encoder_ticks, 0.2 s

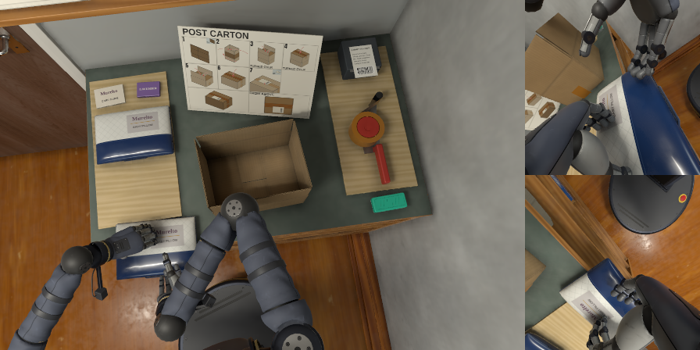R joints 80 6 -103 130 47 -106 -51, 375 -1 919, 94 -7 -34, -33 7 -94, 78, tips 15 0 125, 21 93 125, 4 93 126, -13 94 121, -27 93 108. L joints 52 40 -62 105 82 -65 -45, 474 75 858, 14 -1 -99, 9 100 0, 73, tips 15 -3 124, 22 -91 125, 4 -91 126, -13 -91 122, -28 -93 108. Torso joints 671. Base. Camera 262 -232 2034, 20 -10 -97, -44 -90 0
2958,2117,881,3533,2578,841,1469,78,15,0,125,21,93,125,4,93,126,-13,94,121,-27,93,108,2642,2508,1340,3248,2982,1308,1541,73,15,-3,124,22,-91,125,4,-91,126,-13,-91,122,-28,-93,108,671,0,0,2048

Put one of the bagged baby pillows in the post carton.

2906,2059,733,3499,2417,853,1498,78,15,0,125,21,94,125,4,93,126,-13,94,121,-27,95,107,2642,2507,1339,3246,2982,1308,1539,73,15,-3,124,23,-90,125,4,-91,126,-13,-92,122,-28,-93,108,672,0,0,2048
